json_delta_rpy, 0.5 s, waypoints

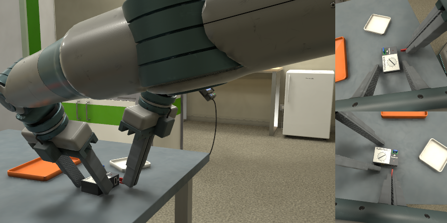R 752 107 25, 34 2 -94, 6 -100 0, 2. L 811 159 20, 3 -58 -82, -100 -6 0, 63. Camera 312 647 285, 54 -83 -17, -84 -54 0

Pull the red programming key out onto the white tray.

{"right": {"position": {"x": 38.8, "y": -60.1, "z": 45.5}, "grip": 0.00}, "left": {"position": {"x": -0.7, "y": 11.1, "z": 17.8}, "rotation": {"roll": 0.2, "pitch": 0.1, "yaw": 0.2}, "grip": 0.49}}
